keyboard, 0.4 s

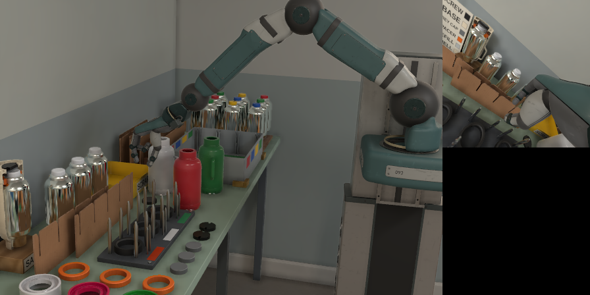R -201 481 1537, -15 99 0, -93 -14 33, 14, tips 15 26 125, 15 67 125, 6 43 75. Base. Camera 689, 1 27 96, 100 -4 0

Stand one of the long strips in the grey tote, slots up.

> a4 f3 w4 x4 thumb 0 5 -1 index 0 -3 -1 middle 0 0 -1
